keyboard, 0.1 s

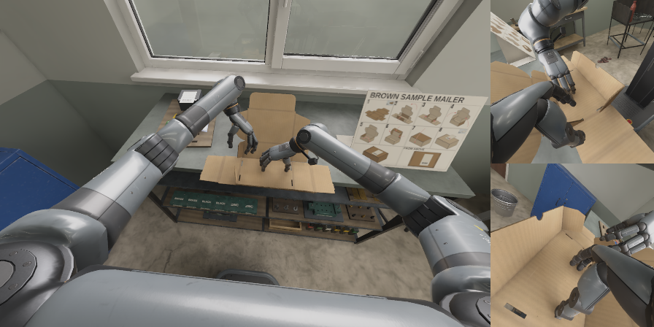R 128 566 419, -2 100 2, -99 -2 12, 82, tips 17 -3 123, 28 95 125, 6 96 125, -17 96 121. L -28 492 473, -25 91 -33, -96 -18 24, 64, tips 17 -15 124, 27 -83 126, 6 -107 124, -17 -92 121. Base. Head 5 52. Camera 1444, 0 79 62, 100 0 0

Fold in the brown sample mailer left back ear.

R> x15 L> f11 x2 index 0 2 0
